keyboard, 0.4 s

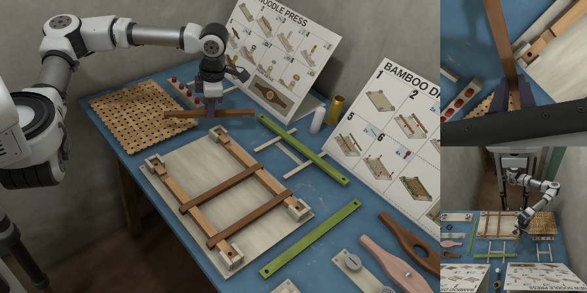R 14 652 787, 0 100 1, 11 1 -99, 17. Base. Camera 739, 5 71 70, 100 -7 0

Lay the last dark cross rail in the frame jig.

> a13 f2 s70 q15 x17
